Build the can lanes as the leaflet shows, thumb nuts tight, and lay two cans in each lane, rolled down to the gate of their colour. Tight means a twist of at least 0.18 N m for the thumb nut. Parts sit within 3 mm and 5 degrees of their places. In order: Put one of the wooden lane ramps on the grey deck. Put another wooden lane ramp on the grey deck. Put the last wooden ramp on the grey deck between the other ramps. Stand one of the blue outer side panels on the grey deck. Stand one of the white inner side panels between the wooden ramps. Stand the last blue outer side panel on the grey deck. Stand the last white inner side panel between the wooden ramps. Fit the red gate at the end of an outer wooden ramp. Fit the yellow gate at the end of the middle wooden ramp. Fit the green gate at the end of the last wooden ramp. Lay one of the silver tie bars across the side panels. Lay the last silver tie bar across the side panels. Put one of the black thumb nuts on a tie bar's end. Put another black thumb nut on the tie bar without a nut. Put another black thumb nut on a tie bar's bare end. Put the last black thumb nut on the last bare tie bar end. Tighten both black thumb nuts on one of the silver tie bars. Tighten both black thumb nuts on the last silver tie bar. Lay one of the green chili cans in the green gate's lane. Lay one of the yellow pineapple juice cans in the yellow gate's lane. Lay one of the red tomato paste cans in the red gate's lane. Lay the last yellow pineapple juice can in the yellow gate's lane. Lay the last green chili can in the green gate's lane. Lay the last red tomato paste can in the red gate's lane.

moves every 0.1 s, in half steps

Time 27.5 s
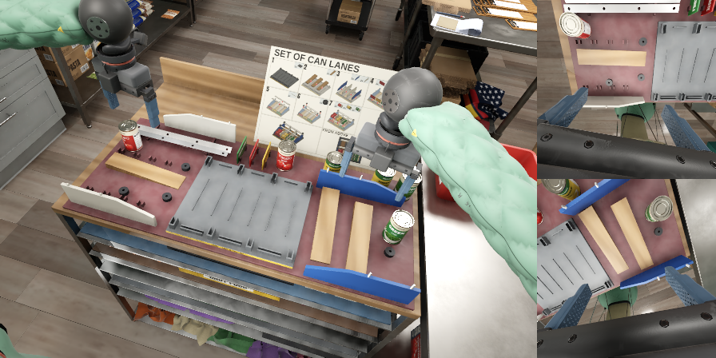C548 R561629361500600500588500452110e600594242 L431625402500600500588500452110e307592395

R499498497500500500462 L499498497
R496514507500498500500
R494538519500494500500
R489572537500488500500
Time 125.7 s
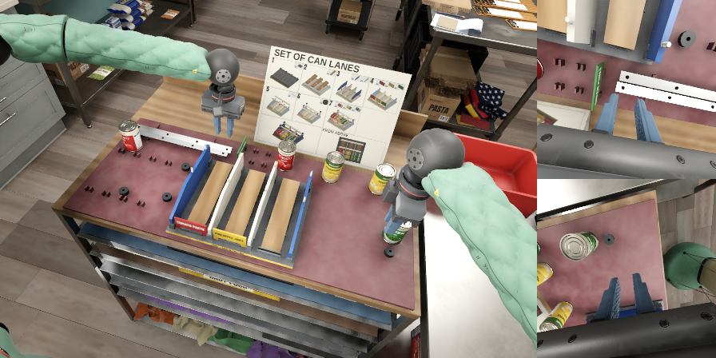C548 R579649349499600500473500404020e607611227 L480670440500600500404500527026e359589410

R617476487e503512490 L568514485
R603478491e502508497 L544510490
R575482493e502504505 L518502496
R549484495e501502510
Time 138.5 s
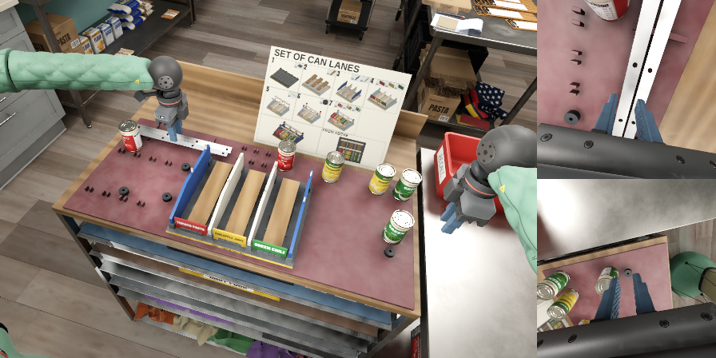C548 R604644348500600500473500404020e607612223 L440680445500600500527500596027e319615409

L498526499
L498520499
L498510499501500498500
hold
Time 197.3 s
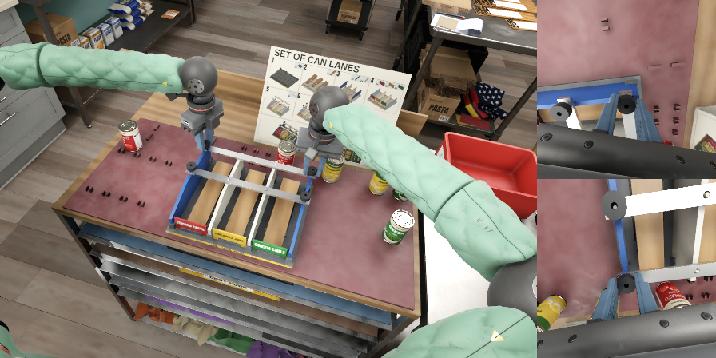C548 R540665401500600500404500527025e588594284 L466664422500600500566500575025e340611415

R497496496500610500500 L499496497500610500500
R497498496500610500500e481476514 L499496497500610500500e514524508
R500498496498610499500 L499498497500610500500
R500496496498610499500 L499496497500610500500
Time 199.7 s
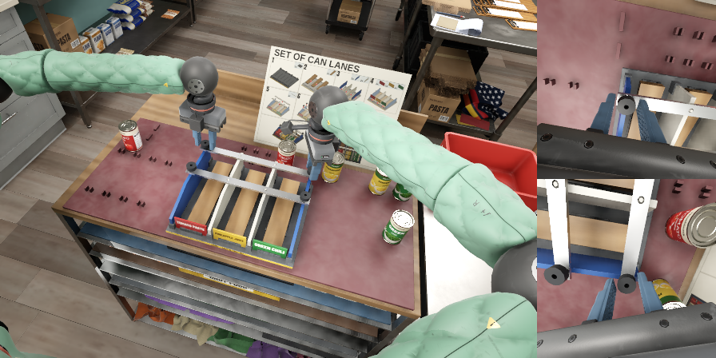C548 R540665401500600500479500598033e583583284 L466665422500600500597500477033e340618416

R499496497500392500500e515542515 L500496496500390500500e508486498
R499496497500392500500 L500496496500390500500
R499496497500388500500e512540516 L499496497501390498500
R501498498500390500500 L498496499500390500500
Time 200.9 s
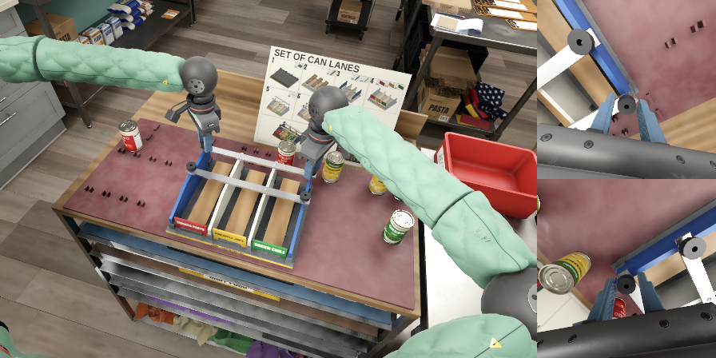C548 R540665401500600500450500414033e591603285 L466664422500600500443500582033e340605413

R499496497500392500500e503528515 L499496497502394501500
R499498497500390500500 L499498497500390500500
R499496497500390500500e503528515 L501496498500390500500e515480494
R499498497500390500500 L499498497500390500500
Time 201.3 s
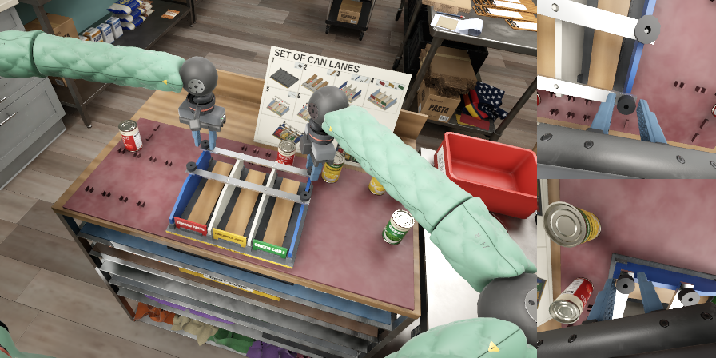C548 R540665401500600500528500404033e593607285 L466665422500600500401500516033e340600411

R498496499500390500500e502526513 L501496498502390501500
R501498498500392500500 L499496497500392500500
R501498498500392500500 L499496497500392500500e515476494
R499498497500390500500 L498498499500388500500
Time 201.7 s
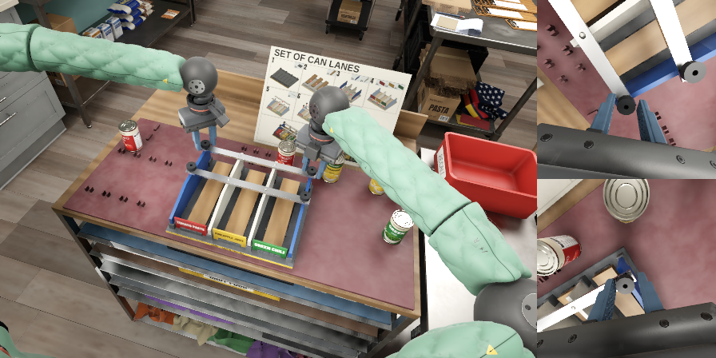C548 R540665401500600500588500452033e594612286 L466665421500600500419500441033e341595409

R498498499500392500500e498522515 L499496497500392500500
R499498497500396500500 L499498497500398500500
R499496497500436500500 L499496497500436500500
R499496497500474500500 L499496497500474500500
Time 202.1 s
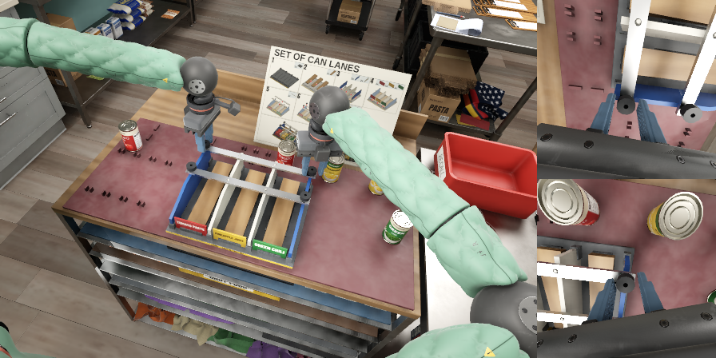C548 R540665401500600500600500510033e594615286 L466665421500600500466500406033e341590407

hold
R498498499500500500487 L498496499500500500487
Le516500504
hold
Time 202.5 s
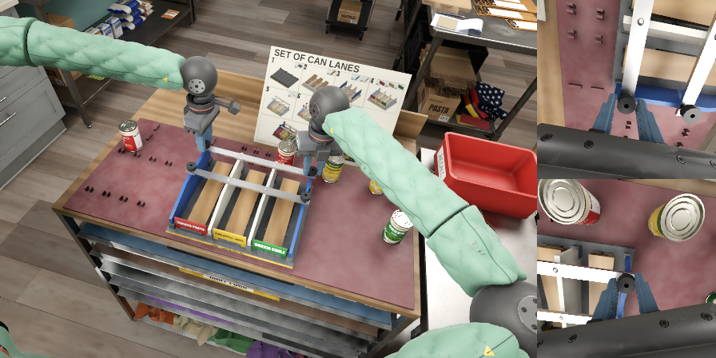C548 R540665401500600500599500510025e594615286 L466664422500600500467500406025e341589407

hold
R499498497500508500500 L499498497500508500500
R499498497500546500494 L499498497500546500500
R499498497500584500500e492490510 L499498497500586500494
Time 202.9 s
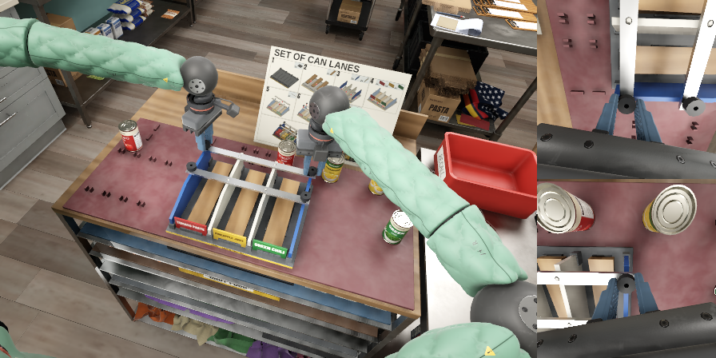C548 R540665401500600500599500488025e594615286 L466664422500600500446500416025e341590408

R499498497500604500500 L499498497500606500500
R499498497500608500500 L499498497500608500500e510532515
R499498497500610500500 L499498497500608500500
R499498497500610500500e491488511 L500498496500608500500
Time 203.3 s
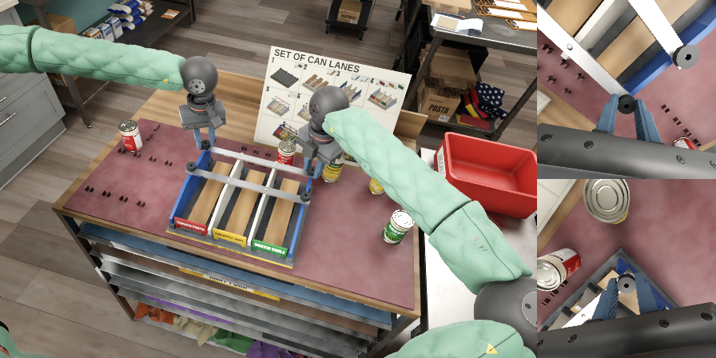C548 R540665401500600500562500421025e593611286 L466665422500600500402500478025e341596410

R499498497500612500500 L500498496500610500500
R499498497501612498500e491482509 L499498497500612500500e508532514
R499498497501610498500 L499498497500610500500
R499498497500608500500 L499498497500608500500e509530512
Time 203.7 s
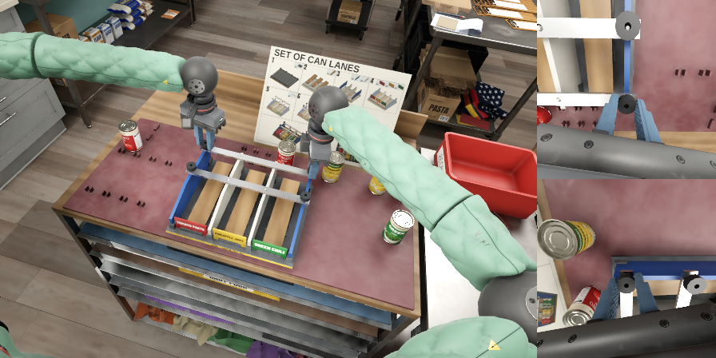C548 R540665401500600500485500401025e592606285 L466665422500600500417500555025e340602412

R500498496500610500500e490484510 L499498497500610500500
R500498496500610500500 L499498497500610500500
R500498496500608500500 L499498497500610500500e512528511
R499498497500608500500e487482511 L499498497500608500500
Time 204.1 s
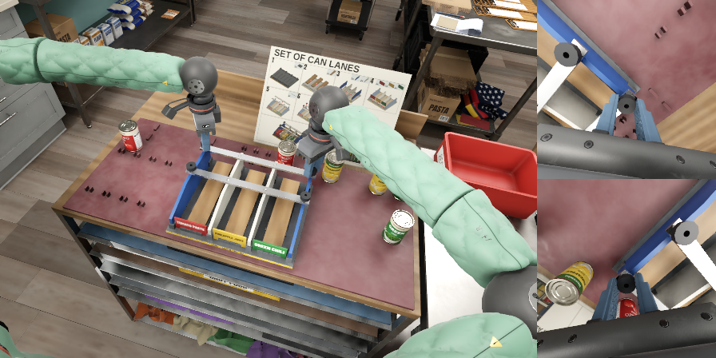C548 R540665401500600500419500441025e591601284 L466665422500600500483500598025e340607413

R499498497500612500500 L499498497500610500500
R499498497500610500500 L499498497500610500500e510528510
R500498496500608500500 L499498497500610500500
R500498496500610500500e484476512 L499498497500612500500
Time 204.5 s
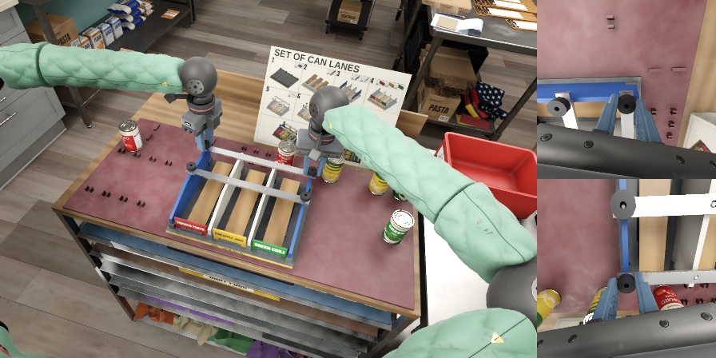C548 R540665401500600500402500518025e589596284 L466665422500600500559500581025e340611415

R499498497498610499500 L499498497500608500500
R497498496498610499500 L499498497500610500500e514522508
R499498497500610500500 L499498497499612502500
R500498496500610500500e482476513 L501498498500610500500
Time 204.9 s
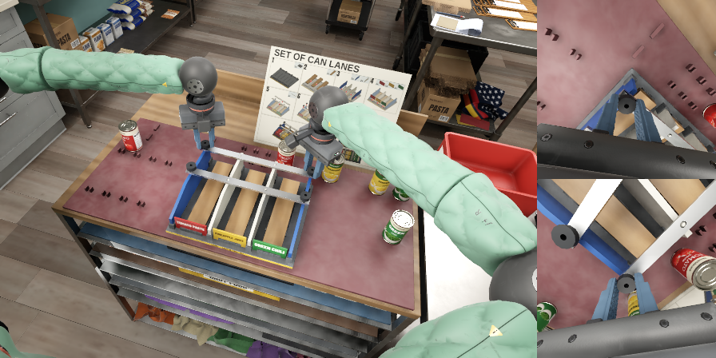C548 R540665401500600500444500583025e586589284 L466665422500600500599500514025e340615416

R500498496500610500500 L501498498500610500500
R497498496500610500500 L499498497500610500500e512518507
R499498497500610500500 L499498497500610500500
R499498497500612500500e472470517 L499498497500610500500
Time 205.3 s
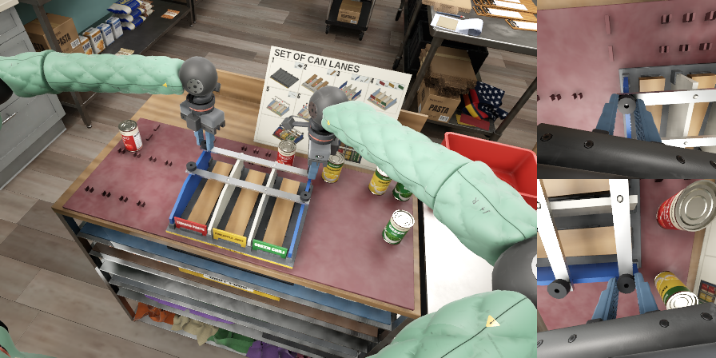C548 R540665401500600500522500598025e582582283 L466665422500600500579500438025e340619416

R499498497500610500500 L499498497500608500500
R499498497500600500500 L500498496500602500500e515516506
R499498497499566502500 L500498496500566500500
L500498496502526501500
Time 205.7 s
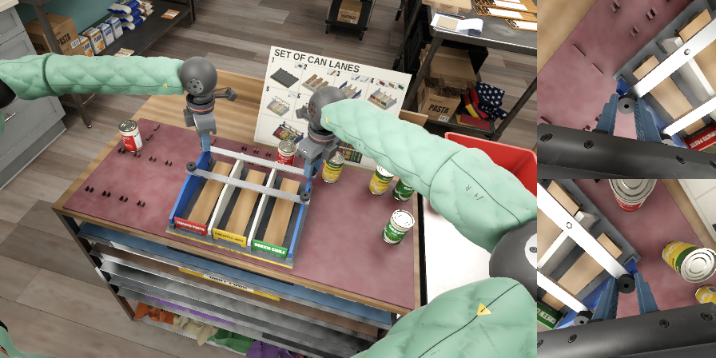C548 R540665401500600500572500569025e577574284 L466665422500600500532500405025e340621417

hold
R500498496500500500500
hold
hold
R499498497500500500510 L499496497500498500510
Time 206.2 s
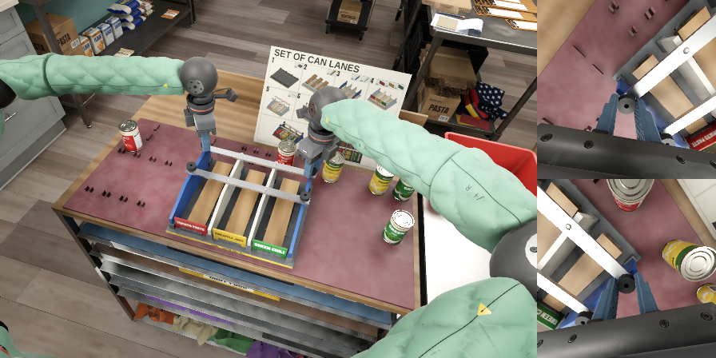C548 R540665401500600500573500569025e577574284 L466665422500600500531500405025e340621417

R499498497500500500508 L499496497500498500508
hold
R502496497
R502496497500492500500 L501498498500494500500
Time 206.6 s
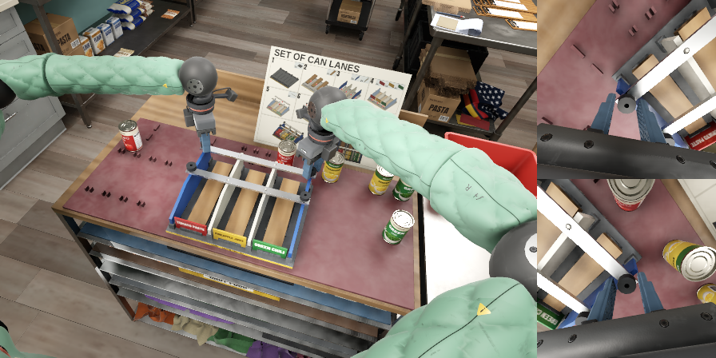C548 R540665401500600500573500569033e577574284 L466665422500600500531500405033e340621417

R501496498500454500500 L501498498500456500500
R499498497500414500500 L502498497500414500500
R499498497500396500500e521548516 L502496497500396500500e510488499
R502498497500392500500 L501496498500392500500
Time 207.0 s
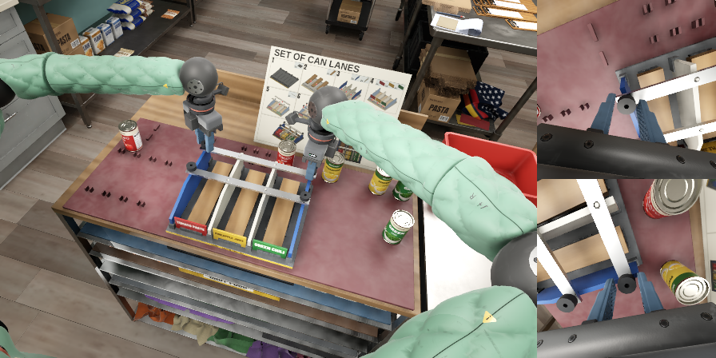C548 R540665401500600500528500596033e581580283 L466665422500600500574500433033e340620417

R499498497500392500500 L499496497500392500500
R499498497500392500500e516544516 L499496497500392500500e509488500
R499498497500388500500 L499496497500388500500
R499496497500388500500 L499496497500388500500
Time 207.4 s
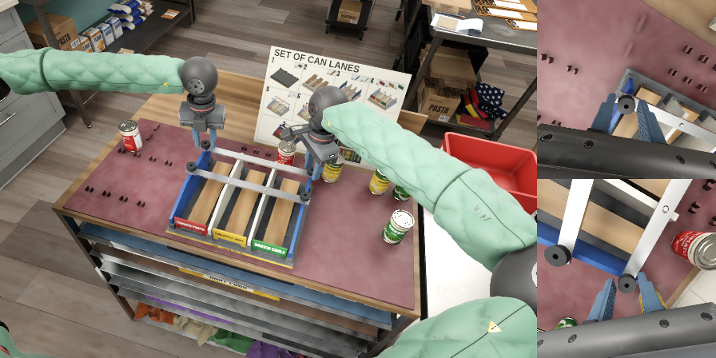C548 R540665401500600500451500587033e585588284 L466665422500600500600500506033e340616416

R499498497500390500500e515540515 L499498497500390500500e510488499
R501498498502390501500 L499498497500390500500
R499498497502390501500 L499496497500390500500e510486499
R499498497500392500500e507536516 L499498497500390500500
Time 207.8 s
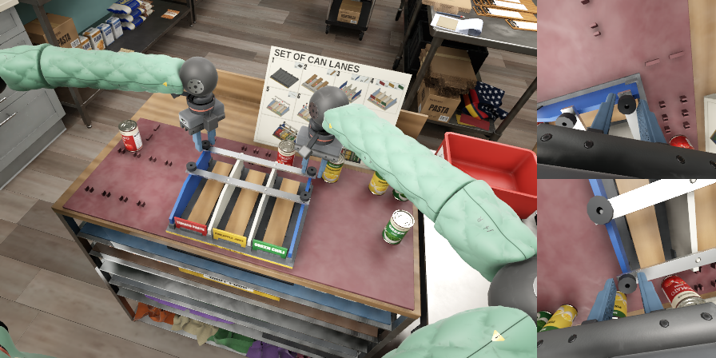C548 R540665401500600500406500535033e588595284 L466665422500600500572500569033e340612415

R499496497500392500500 L501496498500392500500
R499496497500390500500 L499498497500390500500e513484498
R501498498500390500500 L499496497502390501500
R501498498500390500500e505530516 L499494497502390501500
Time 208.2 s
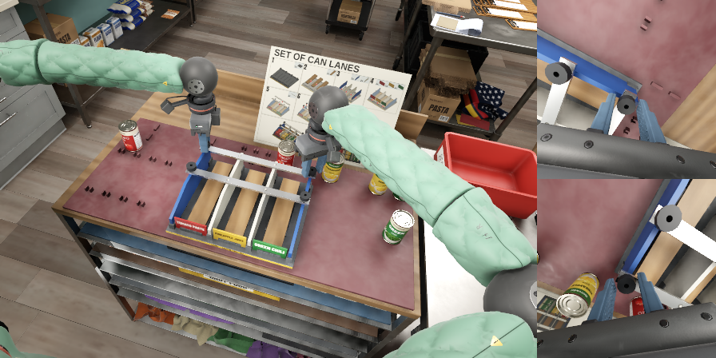C548 R540665401500600500415500448033e590601284 L466665422500600500489500599033e340608414

R499498497500392500500 L499498497500392500500
R499496497500392500500 L499496497500392500500e513484498
R499498497500392500500 L499498497500392500500
R501498498500392500500e501528514 L501496498500392500500e514482496
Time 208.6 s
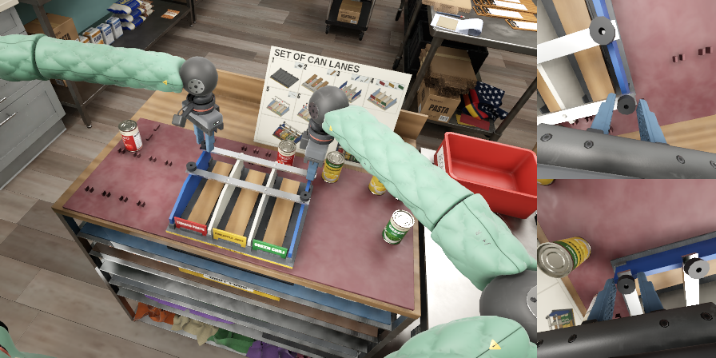C548 R540665401500600500478500403033e592606285 L466665422500600500422500562033e340603412

R499498497500390500500 L501496498500390500500
R499496497500390500500 L499496497502390501500
R498496499500392500500e501526514 L499496497502392501500e516478495
R498500499500390500500 L499498497500390500500
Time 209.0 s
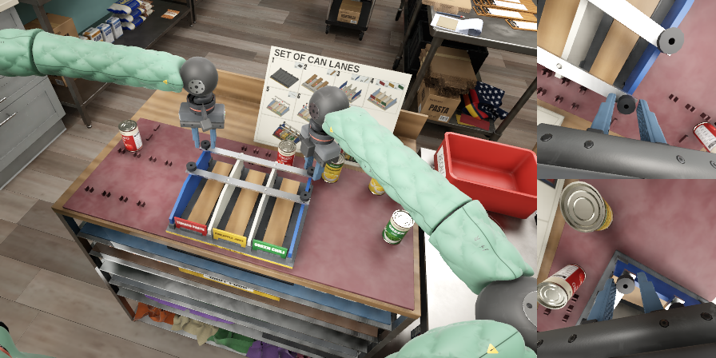C548 R540665401500600500554500416033e593610285 L466665422500600500401500487033e340598410

R499498497500390500500e501524514 L499496497500390500500
R499498497500390500500 L499498497500390500500
R498496499500390500500 L499496497500390500500e516474493
R499498497500400500500 L499498497500400500500
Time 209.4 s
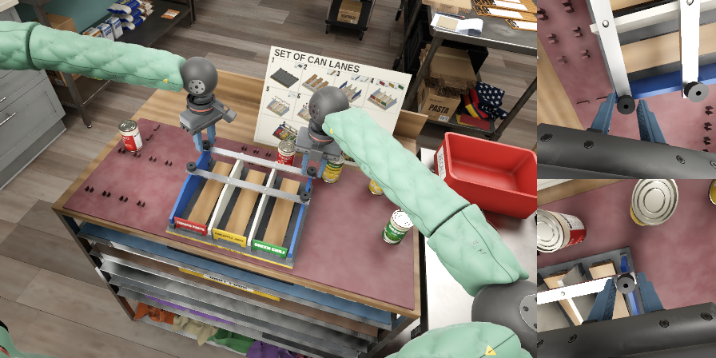C548 R540665401500600500598500482033e594614286 L466665421500600500441500419033e341592408

R499496497500436500500e498514512 L499496497500436500500
R499498497500474500500 L501496498500474500500
hold
R498498499500500500487 L498498499500500500487
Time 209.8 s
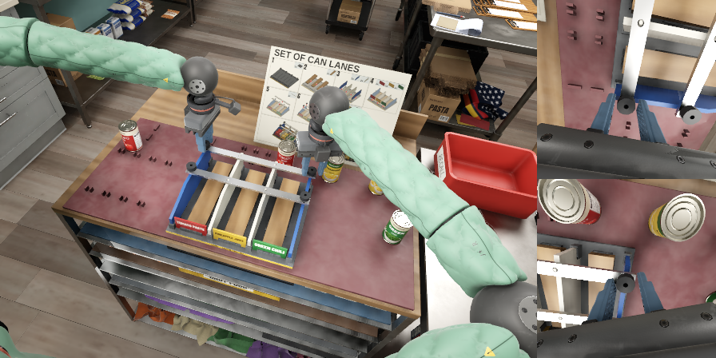C548 R540665401500600500599500511033e594615286 L466665422500600500467500406033e342590407

hold
hold
hold
R499498497500508500500 L499496497500508500500
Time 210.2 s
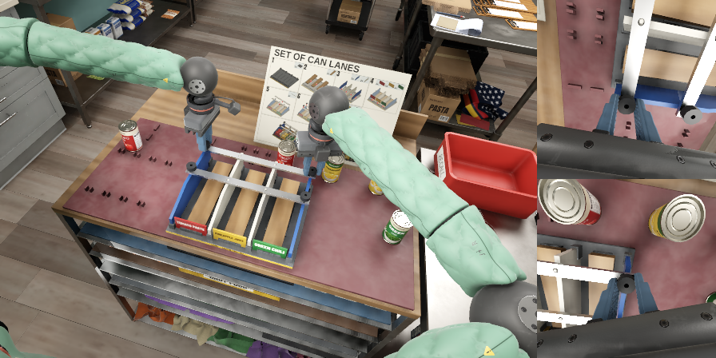C548 R540665401500600500599500511024e594615286 L466665422500600500467500406024e342590407

R499498497500546500495 L499496497500546500495
R499498497500586500500e493492508 L499496497500586500500
R499498497500606500500 L499498497500606500500e510532515
R499498497500610500500 L499496497500610500500
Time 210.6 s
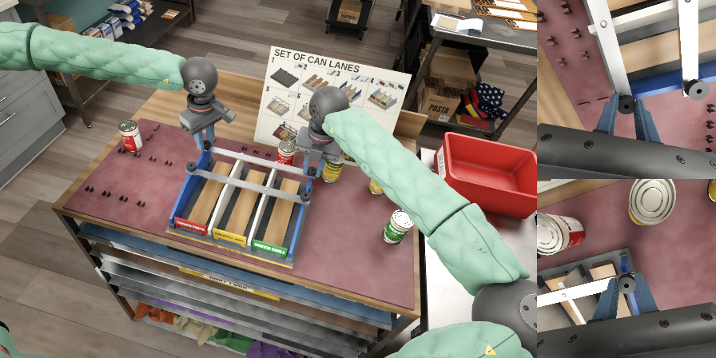C548 R540665401500600500591500460024e594612286 L466665422500600500424500435024e341594409

R499498497500608500500 L499496497500608500500
R499498497500610500500e492488510 L499496497500612500500e509534517
R499498497500608500500 L499496497501610498500
R499498497500610500500 L499496497501608498500
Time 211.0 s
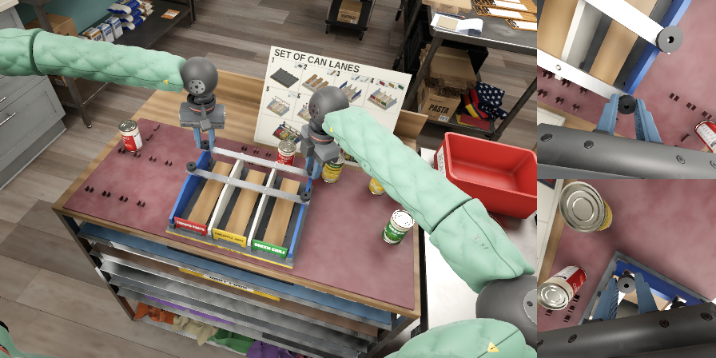C548 R540665401500600500535500406024e593609285 L466665422500600500400500510024e340600411

R499498497500610500500e490486510 L499498497500608500500e511530513
R499498497500610500500 L502498497500610500500
R500498496500608500500 L500496496500608500500e510526510
R500498496500608500500e490484510 L499496497500608500500
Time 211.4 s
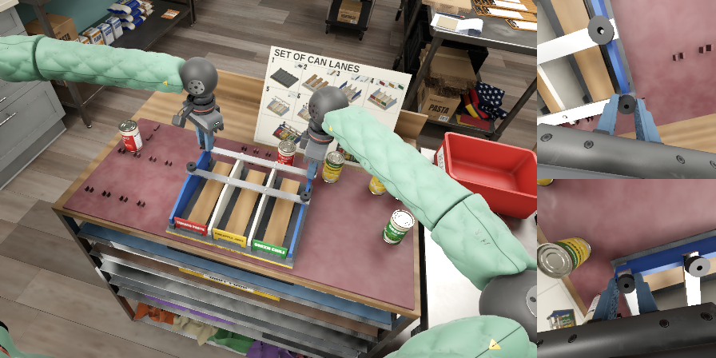C548 R540665401500600500458500409024e592604285 L466665422500600500437500577024e340605413

R499498497500612500500 L499496497500612500500
R499498497500610500500 L499496497500610500500
R499498497500608500500e487482511 L499498497500608500500e511526509
R500498496500610500500 L499498497500610500500
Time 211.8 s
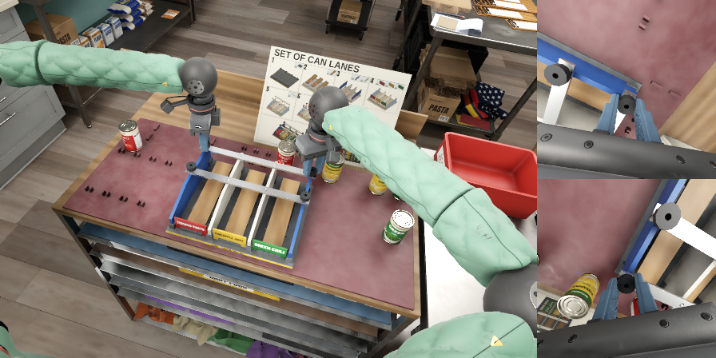C548 R540665401500600500405500468024e590599284 L466665422500600500512500599024e340609414

R500498496500610500500 L499496497500610500500
R499498497500610500500e485478515 L499496497500610500500e514524508
R499498497500610500500 L499496497500610500500
R499498497500610500500 L499496497500610500500
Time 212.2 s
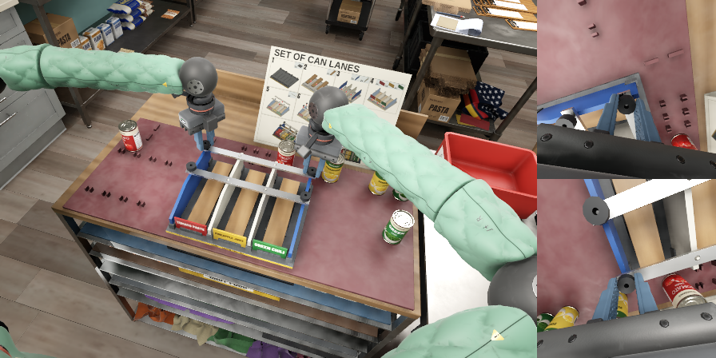C548 R540665401500600500411500547024e588593284 L466665422500600500580500560024e340613415

R499498497500608500500e481478514 L499498497499608502500e515524510
R499498497500610500500 L501498498500610500500
R500498496500612500500 L501496498500612500500e512520507
R499498497500610500500e478474515 L499496497500612500500
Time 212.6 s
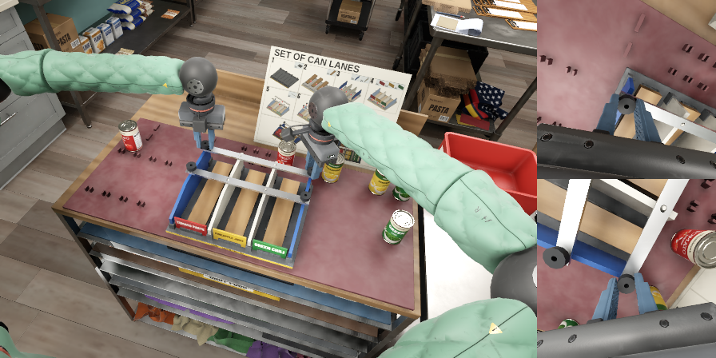C548 R540665401500600500472500596024e584586283 L466665422500600500599500483024e340617416

R499498497500608500500 L500496496502608501500
R499498497500610500500 L499496497500610500500e512520507
R499498497499610502500 L499496497500610500500
R499498497500602500500e471470518 L499498497500602500500
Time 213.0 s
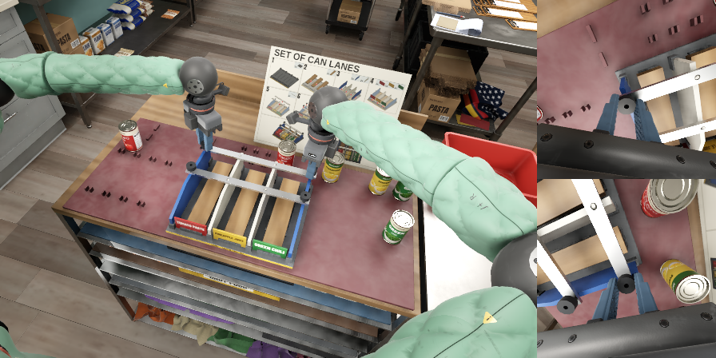C548 R540665401500600500550500587024e580579284 L466665422500600500557500418024e340621417

R500498496500564500500 L502498497500564500500
R500498496500526500500
L502496497500504500500
hold
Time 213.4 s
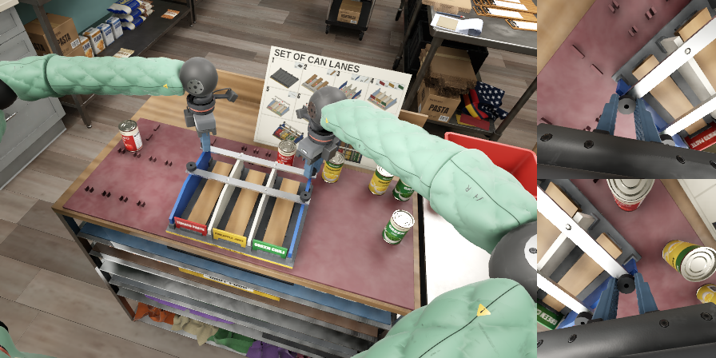C548 R540665401500600500572500569024e577575284 L466665422500600500531500405024e341622417

R499498497500498500510 L499496497500500500510
R499498497500498500509 L499496497500500500509
hold
R502496497500500500500
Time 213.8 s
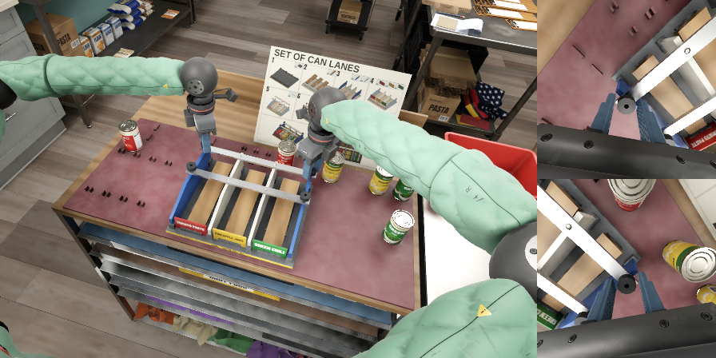C548 R540665401500600500572500569033e577575284 L466665422500600500531500405033e341622417

R501496498500494500500 L499496497500492500500
R499496497500458500500 L499498497500458500500
R499498497500418500500 L501498498500420500500e509492500
R501498498500398500500 L501498498500400500500
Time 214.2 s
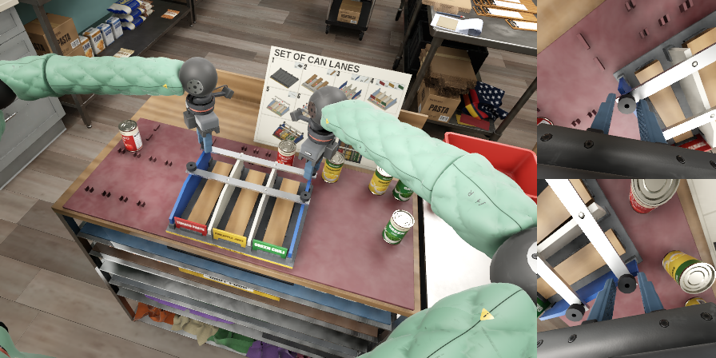C548 R540665401500600500548500588033e580578284 L466665422500600499558500418033e340621417

R502498497500396500500 L502494497502396501500
R500498496500398500500e517542514 L500496496500396500500e510488499
R499498497500394500500 L499496497500394500500
R499496497500394500500 L498496499500396500500
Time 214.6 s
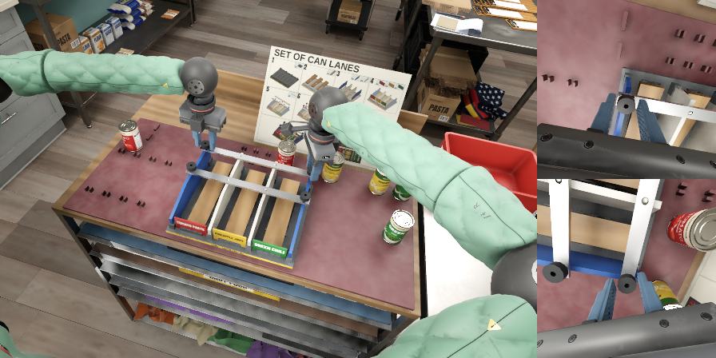C548 R540665401500600500484500599033e584586284 L466665422500600500596500471033e340617416

R499498497500394500500e515542515 L499498497500394500500e510490499
R501498498502396501500 L501498498500396500500
R499496497502396501500 L499496497500396500500e510486499
R499498497500396500500 L499496497500396500500
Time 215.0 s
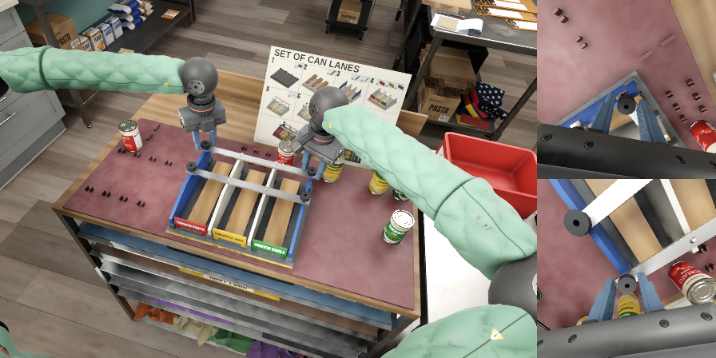C548 R540665401500600500415500552033e588593284 L466665422500600500584500554033e340614415

R499498497500394500500e506532517 L499496497500394500500
R499498497500396500500 L499498497500398500500
R499496497500398500500 L499496497502398501500e510484499
R499498497500394500500 L499496497502394501500
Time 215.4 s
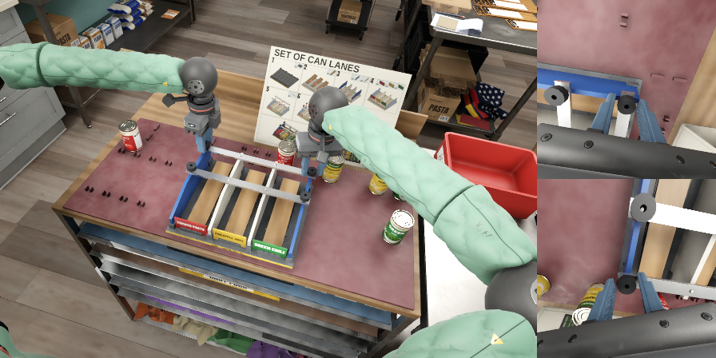C548 R540665401500600500402500478033e590598284 L466665422500600500524500597033e340610414

R501496498500396500500 L501496498500396500500e513484498
R501500498500396500500e504530514 L501498498501396498500
R498496499502398501500 L499498497500398500500
R497498496500396500500 L499496497500398500500
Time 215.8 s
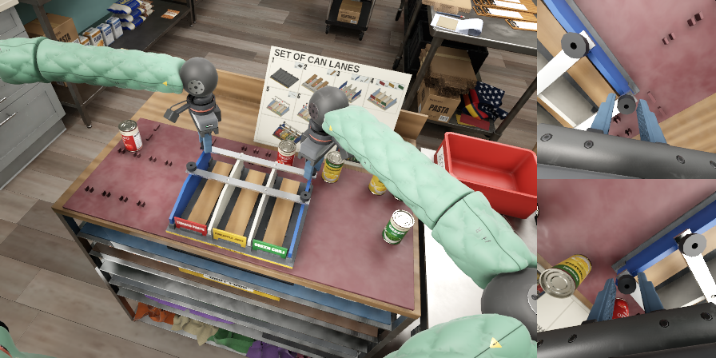C548 R540665401500600500445500416033e591604285 L466665422500600500449500586033e340606413

R499498497500396500500e503528515 L499496497500398500500e513484498
R501498498500396500500 L499496497500396500500
R499496497500398500500 L499496497502396501500
R499498497500394500500e501528514 L500498496502394501500e516480495
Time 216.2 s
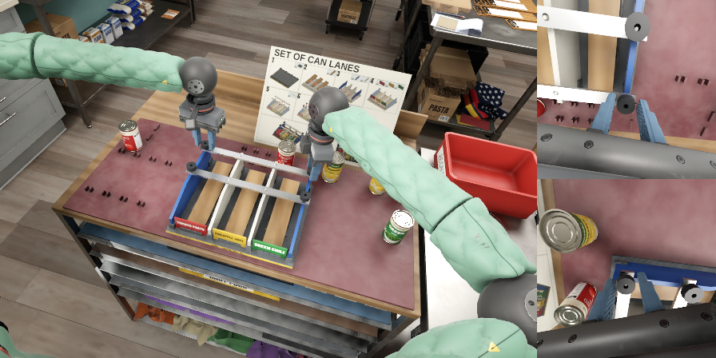C548 R540665401500600500518500402033e593608285 L466665422500600500404500528033e340602412

R498498499500402500500 L501498498500404500500
R499496497500438500500 L499496497500438500500
R499496497500478500500 L498496499
hold
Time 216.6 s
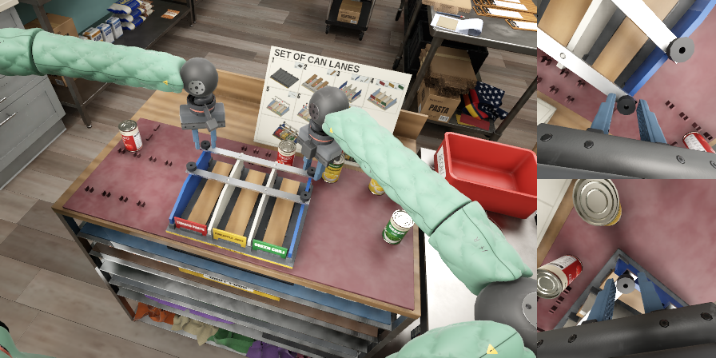C548 R540665401500600500561500421033e593611285 L466665421500600500402500482033e340598410

R499498497500500500467 L499496497500500500467
hold
hold
hold
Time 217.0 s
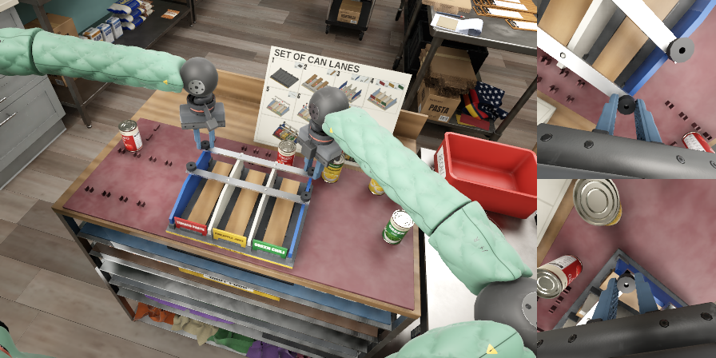C548 R540665401500600500561500421025e593611285 L466665421500600500402500481025e340598410

hold
hold
R499498497500506500500 L501498498500508500500
R499498497500536500500 L501498498500540500500
R499498497500568500500e493492512 L498498499500576500500e510522510
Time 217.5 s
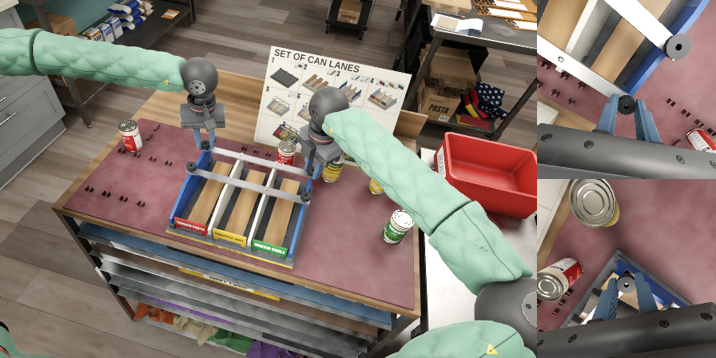C548 R540665401500600500552500415025e593611285 L466665421499600500400499494024e341599411

R498498499500584500500 L498498499501594498500
R499498497500588500500 L499498497500598500500
R499498497500588500500e492490510 L499498497500598500500e512528511
R499498497500588500500 L501498498500600500500
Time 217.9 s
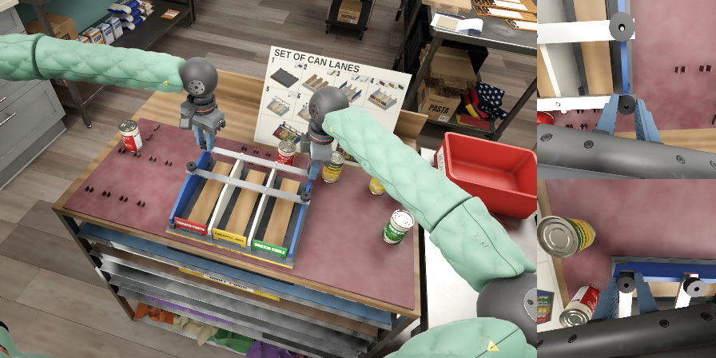C548 R540665401500600499491499400025e592607285 L466665422500600500420500560024e340603412

R499498497501586498500 L499498497500598500500
R499498497501588498500e492488510 L499498497500600500500e511524509
R500498496503588499500 L500498496498598499500
R500498496503590499500 L500498496500600500500
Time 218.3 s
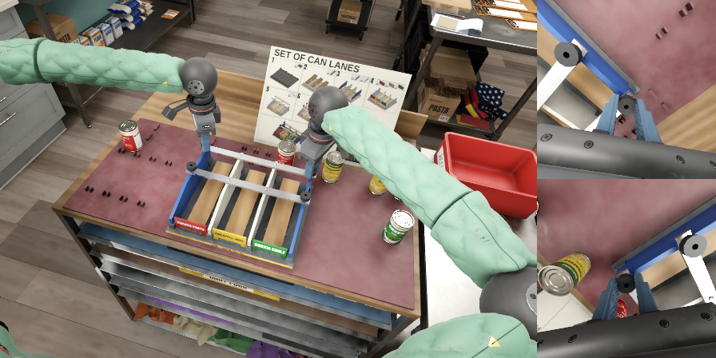C548 R540665401500600500434500425025e591603285 L466665422500600500479500598024e340607414

R500498496500590500500e490486510 L500498496500600500500e513526510
R500498496500586500500 L499498497500596500500
R500498496500588500500 L499498497500600500500
R500498496500586500500e489488512 L500498496499596502500e513522510
